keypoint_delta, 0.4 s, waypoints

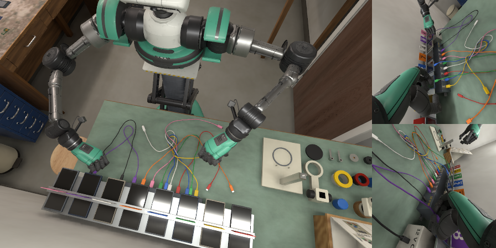R -370 791 166, -7 88 -47, 98 -4 -21, 0, tips 18 37 107, 19 56 108, 7 43 74, -10 40 66, -21 39 59. L 100 678 172, 8 93 -36, 97 0 23, 14, tips 17 -26 106, 17 -68 108, 6 -44 75, -10 -40 66, -21 -39 60. Base. Camera 909, 0 91 42, 100 0 0

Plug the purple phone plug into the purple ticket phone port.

R497500495t501513491i503486491m500500497r500500497l500500498 L500500500505500501496500499t499501500i500500500m500500499r500500499l500499499 B500500500
